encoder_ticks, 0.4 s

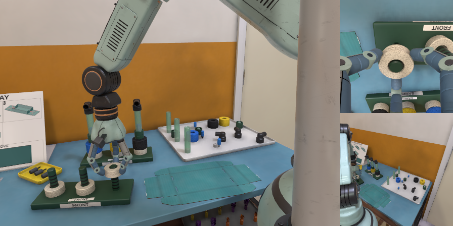R joints -37 38 102 -4 36 10, 390 310 93, -2 0 -100, 86 51 -2, 46, tips 0 -31 146, 27 15 146, -27 15 146. Torso joints 307. Base. Camera -154 449 406, 82 -50 -28, -53 -85 -3
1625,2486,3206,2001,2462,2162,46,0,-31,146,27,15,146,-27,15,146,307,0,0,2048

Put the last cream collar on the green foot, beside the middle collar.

1628,2544,3200,1994,2407,2167,31,0,-21,143,14,6,141,-14,8,141,307,0,0,2048
